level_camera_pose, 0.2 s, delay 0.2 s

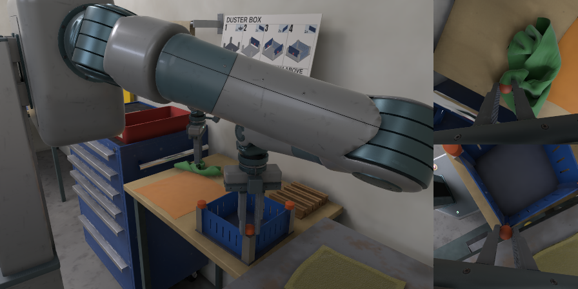R 85 475 664, 0 100 0, 100 0 9, 25. L -77 552 1261, 1 100 0, -17 1 -99, 25. Base. Camera 1428, 0 36 93, 100 -1 0
R521619416500600500600500509025 L481638565501600500483501401025 B500500500

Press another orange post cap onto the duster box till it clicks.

R521618416500600500600500509015 L481638565501600500483501401015
